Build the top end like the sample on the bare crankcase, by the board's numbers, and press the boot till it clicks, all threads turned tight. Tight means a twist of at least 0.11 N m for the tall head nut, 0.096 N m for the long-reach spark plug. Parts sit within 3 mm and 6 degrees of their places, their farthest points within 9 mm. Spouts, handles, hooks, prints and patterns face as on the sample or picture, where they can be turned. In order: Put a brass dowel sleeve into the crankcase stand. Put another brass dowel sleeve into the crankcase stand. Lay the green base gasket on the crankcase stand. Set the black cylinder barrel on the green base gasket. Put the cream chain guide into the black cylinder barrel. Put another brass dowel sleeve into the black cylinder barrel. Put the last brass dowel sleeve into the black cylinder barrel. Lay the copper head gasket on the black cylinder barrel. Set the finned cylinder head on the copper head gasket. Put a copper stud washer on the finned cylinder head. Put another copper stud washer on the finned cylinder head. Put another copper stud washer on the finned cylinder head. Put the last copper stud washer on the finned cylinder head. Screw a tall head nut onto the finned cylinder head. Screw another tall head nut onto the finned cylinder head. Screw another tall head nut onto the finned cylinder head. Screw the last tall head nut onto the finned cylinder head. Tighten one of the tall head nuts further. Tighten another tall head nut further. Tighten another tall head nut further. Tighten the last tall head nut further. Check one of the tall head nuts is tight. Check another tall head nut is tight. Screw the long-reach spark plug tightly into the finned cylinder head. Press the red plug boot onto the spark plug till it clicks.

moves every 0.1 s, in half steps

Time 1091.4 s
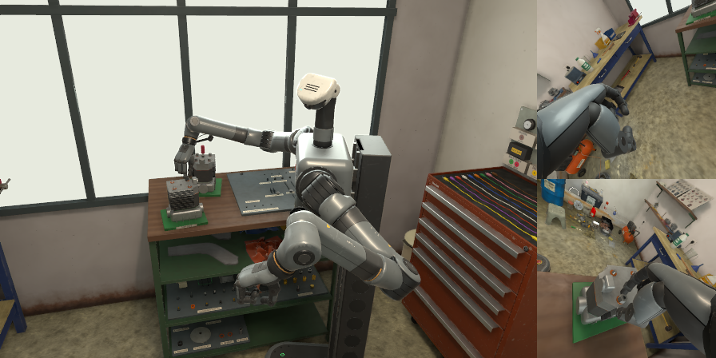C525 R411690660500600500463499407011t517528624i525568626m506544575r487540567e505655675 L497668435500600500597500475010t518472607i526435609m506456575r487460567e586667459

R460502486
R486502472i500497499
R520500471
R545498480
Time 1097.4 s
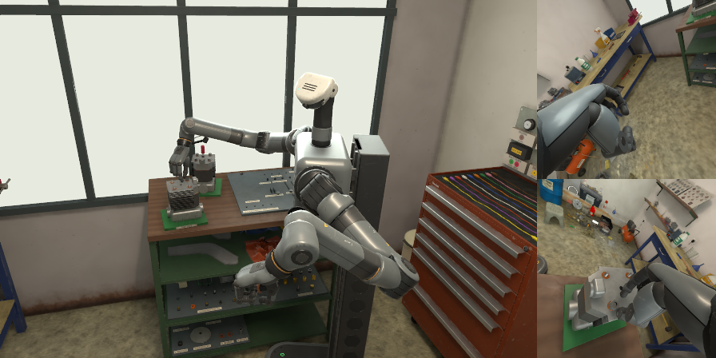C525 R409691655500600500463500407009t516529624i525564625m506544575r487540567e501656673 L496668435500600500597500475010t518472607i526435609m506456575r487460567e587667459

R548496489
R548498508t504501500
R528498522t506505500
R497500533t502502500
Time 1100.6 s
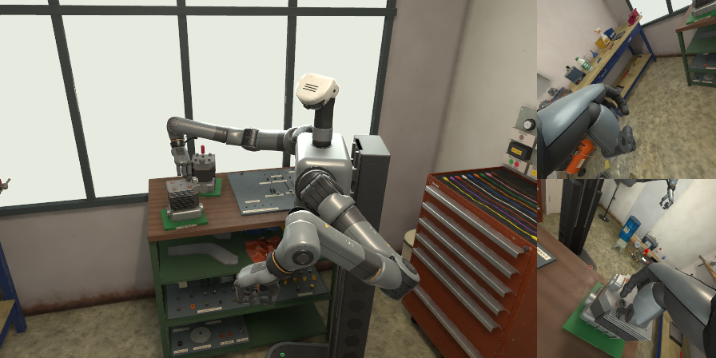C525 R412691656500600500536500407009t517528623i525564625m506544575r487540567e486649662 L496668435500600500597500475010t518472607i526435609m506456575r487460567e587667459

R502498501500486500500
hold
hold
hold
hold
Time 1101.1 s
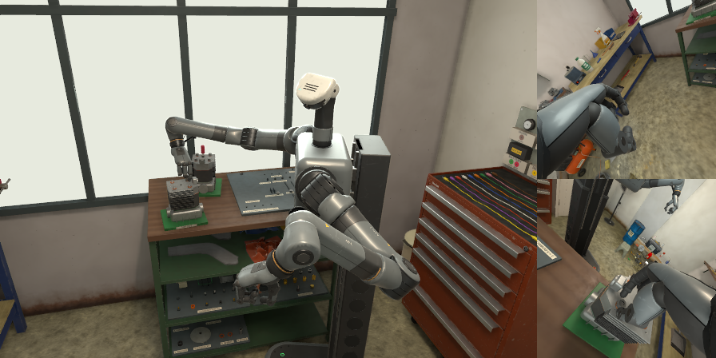C525 R412691656500600500540500408009t517528623i525564625m506544575r487540567e485647661 L496668435500600500597500475010t518472607i526435609m506456575r487460567e587667459

R496504501500532500500e526508524
R493508502502564501500
R497504503502578501500
R499502504499574502500i500501500e570516556
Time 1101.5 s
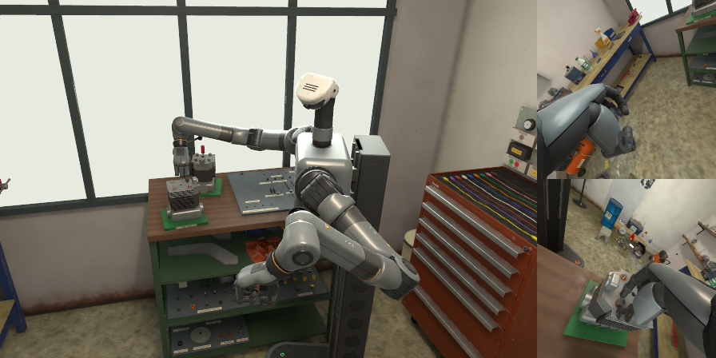C525 R412692656501600501503501400009t517528623i525563625m506544575r487540567e493651669 L496668435500600500597500475010t518472607i526435609m506456575r487460567e586667459

R499502502497546501500
hold
hold
hold
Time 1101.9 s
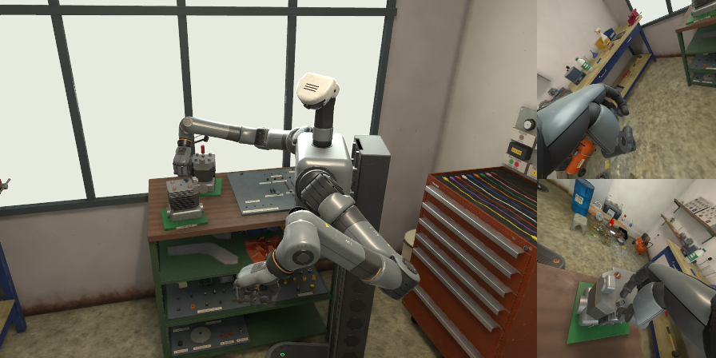C525 R411692657500600500483500401009t517529623i525563625m506544575r487540567e499651673 L496668435500600500597500475010t518472607i526435609m506456575r487460567e586667459

R500500500502502501500t500501500i500499500
Rt500504500i500497500
R499502502500504500500i500496500
R499502502500506500500t500501500
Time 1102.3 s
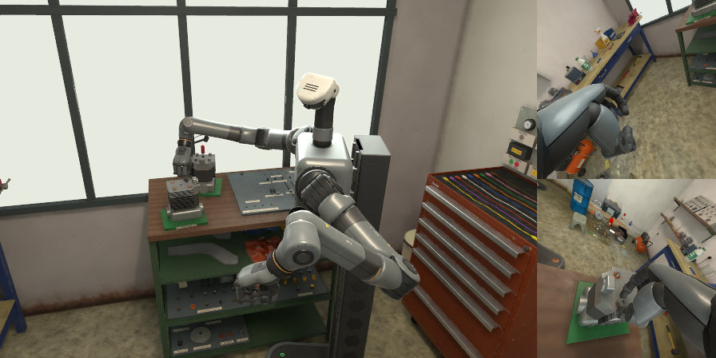C525 R411692657500600500481500402006t517530623i525561625m506544575r487540567e500651673 L496668435500600500597500475010t518472607i526435609m506456575r487460567e586667459

R500502500500508500500t500498500i500496500
R500502500499510502500i500496500
R499500502500514500500i500496500
R499500502500516500500t500501500i500499500
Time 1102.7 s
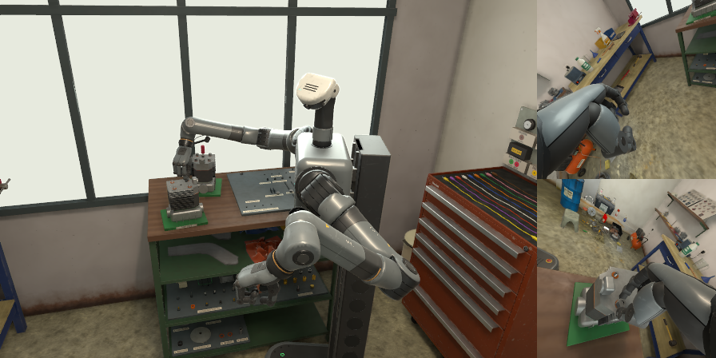C525 R411692656500600500475500403006t517529623i524558625m506544575r487540567e502652675 L496668435500600500597500475010t518472607i526435609m506456575r487460567e587667459

R499502502500522500500t501512497i499490496m500500498r500500499
R499502502500526500500t502519494i499483492m500500497r500500497
R499500502499530502500t502521493i498481491
R499500502501532503500t503521493i498480490m500500497r500500497
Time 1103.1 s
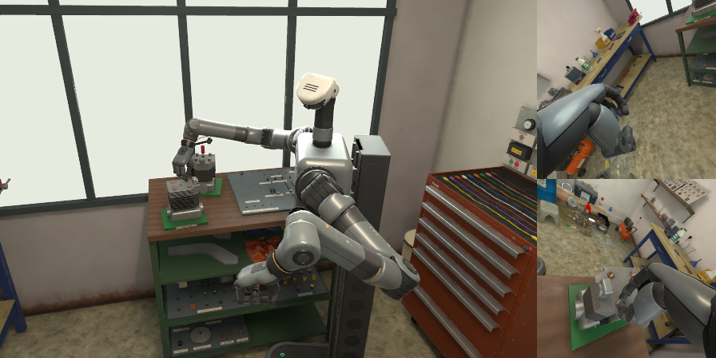C525 R411692657500600500456500410002t515531623i524556624m506544572r487540564e507653678 L496668435500600500597500475010t518472607i526435609m506456575r487460567e587667459

R499500502502532501500t505521493m500500497r500500497
R499500504500532500500t506524491i498477488m500500497r500500497
R499500504499532502500t507526490i498475487m500500497r500500497
R499498502499530502500t508528488i498473485m500500497r500500497
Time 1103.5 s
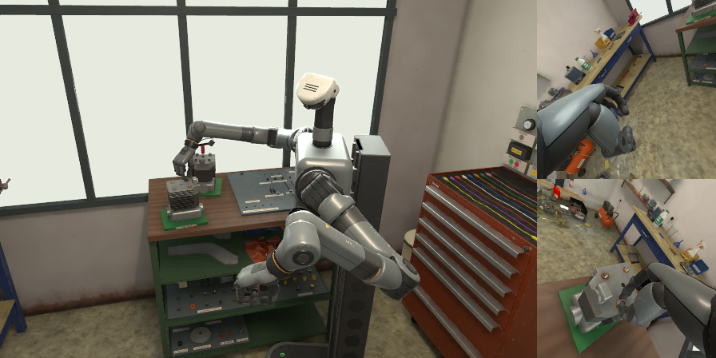C525 R412692657500600500436500423001t514532623i524555624m506544569r487540561e513652681 L496668435500600500597500475010t518472607i526435609m506456575r487460567e586667459

R499498502500518500500t508529488m500500497
R499500502500506500500i498473484m500500497r500501498
Rt509528488m500500497r500501498
hold
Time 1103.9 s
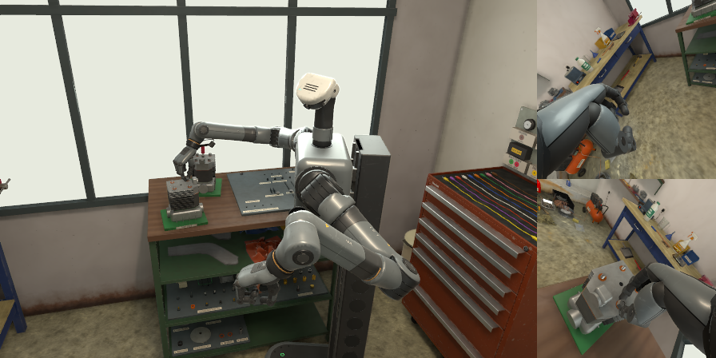C525 R412692657500600500429500429000t513533622i524555624m506544565r487541558e515652682 L496668435500600500597500475010t518472607i526435609m506456575r487460567e586667459

R499498502500502500500
R499498502500514500500t510529488m500501499r500501499
R499498502502524501500
R499498502502530501500
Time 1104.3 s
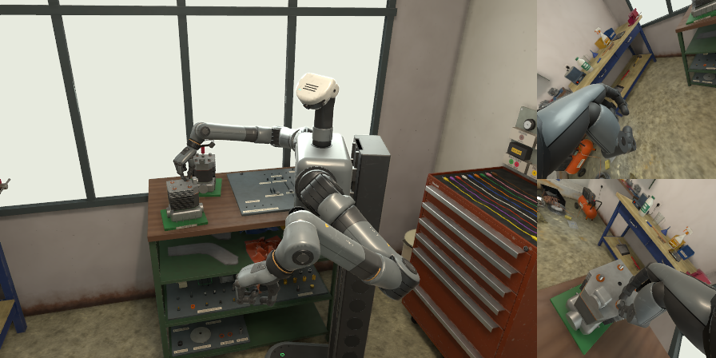C525 R412692657500600500423500436001t514533622i524555624m506545563r487542557e517652682 L496668435500600500597500475010t518472607i526435609m506456575r487460567e586667459

R499498502500532500500
R499498502499532502500
R500498500499532502500
R502498501500532500500
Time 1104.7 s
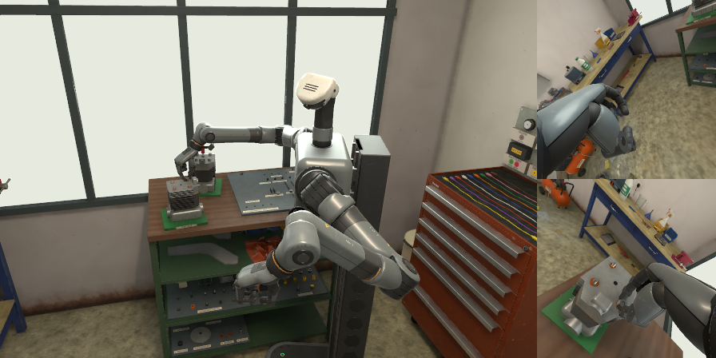C525 R412692657500600500410500456001t513533622i524555624m506545563r486542556e521651684 L496668435500600500597500475010t518472607i526435609m506456575r487460567e586667459

R500498500500532500500e511490506
R500498500500532500500t512529488
R502498501500532500500
R502498501500532500500
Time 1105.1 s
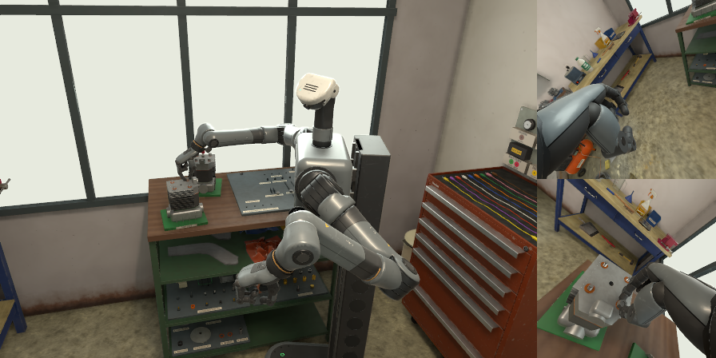C525 R412692658500600500403500476001t513533622i524555624m506545563r486542556e523650685 L496668435500600500597500475010t518472607i526435609m506456575r487460567e586668459

R502498501502532501500
R503498499502532501500
R503498499500530500500
R503498499500522500500
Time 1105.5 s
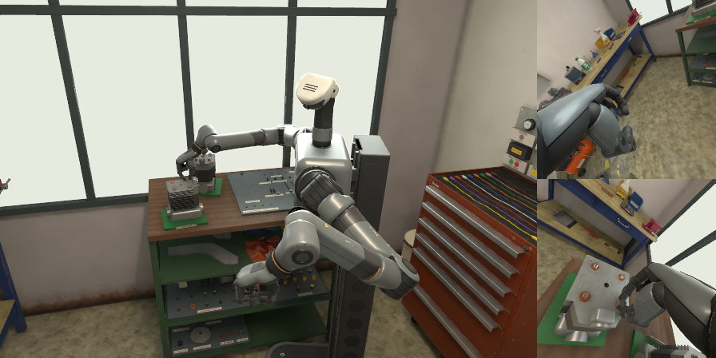C525 R412692658500600500400500502001t513533622i524555624m506545563r486542556e523651685 L496668435500600500597500475010t518472607i526435609m506456575r487460567e586667459

R503498497500514500500t513529487
R504498489497510501500
R502498488498510499500
R502498488500510500500
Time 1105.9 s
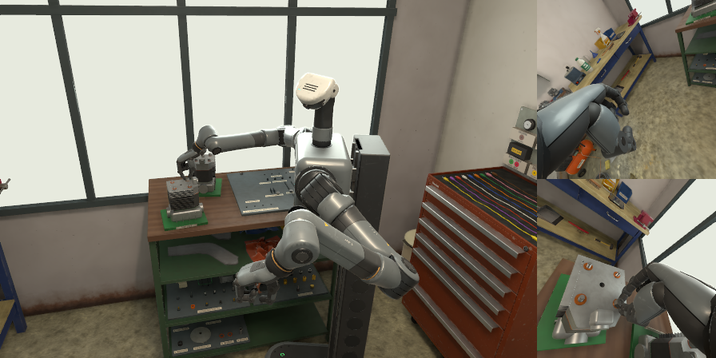C525 R412692660500600500401500512000t515536622i524554623m506545563r486542556e523652684 L496668436500600500597500475010t518472607i526435609m506456575r487460567e586668459

R501496485500508500500 L502502494
hold
R501498485498500499500
hold
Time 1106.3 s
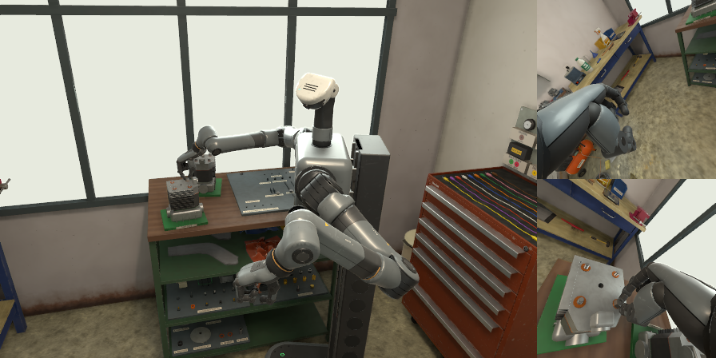C525 R412692660500600500401500517000t515536622i524554623m506545563r486542556e523652684 L496668436500600500597500475010t518472607i526435609m506456575r487460567e586668459

hold
R499498496500500500500 B500500500
L501502496
R501498490
Rt503518492i498476487
